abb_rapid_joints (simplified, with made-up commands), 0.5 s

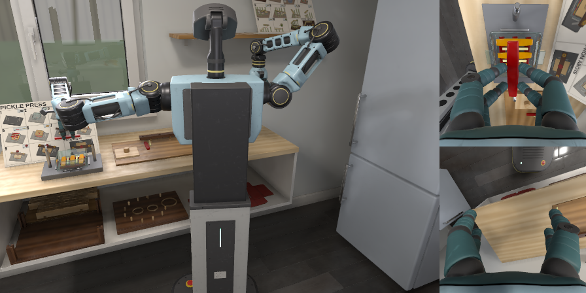R joints -6 137 28 125 -42 76 134, 348 -218 317, 0 0 -100, 0 100 0, 112, tips 19 -66 131, 19 66 131, -19 66 131, -19 -66 131. L joints 119 111 -107 89 -101 100 -5, 279 639 170, 0 0 -100, 96 28 0, 17, tips 19 16 130, 19 -16 131, -19 -16 131, -19 16 131. Torso joints 747. Base. Camera -1078 95 656, 92 -9 -38, -9 -100 1
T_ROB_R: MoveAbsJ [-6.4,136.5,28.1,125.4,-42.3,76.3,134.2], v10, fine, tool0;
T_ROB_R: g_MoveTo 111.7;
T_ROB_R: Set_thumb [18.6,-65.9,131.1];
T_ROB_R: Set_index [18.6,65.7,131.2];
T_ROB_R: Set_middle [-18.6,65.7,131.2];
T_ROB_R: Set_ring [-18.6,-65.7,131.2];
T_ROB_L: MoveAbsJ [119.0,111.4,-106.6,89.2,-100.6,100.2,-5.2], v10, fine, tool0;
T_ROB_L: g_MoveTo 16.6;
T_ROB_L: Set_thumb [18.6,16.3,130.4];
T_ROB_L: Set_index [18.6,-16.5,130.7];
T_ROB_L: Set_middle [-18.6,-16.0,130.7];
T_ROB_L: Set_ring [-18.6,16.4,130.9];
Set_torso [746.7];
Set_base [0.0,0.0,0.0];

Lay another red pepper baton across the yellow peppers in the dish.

T_ROB_R: MoveAbsJ [-6.4,136.5,28.1,125.5,-42.4,76.3,134.2], v10, fine, tool0;
T_ROB_L: MoveAbsJ [119.3,112.3,-115.1,88.3,-100.8,91.8,-5.3], v80, fine, tool0;
T_ROB_L: g_MoveTo 1.8;
T_ROB_L: Set_thumb [18.6,13.1,129.4];
T_ROB_L: Set_index [18.6,-11.4,129.3];
T_ROB_L: Set_middle [-18.6,-10.8,129.2];
T_ROB_L: Set_ring [-18.6,11.1,129.4];
Set_base [0.0,-0.1,0.0];
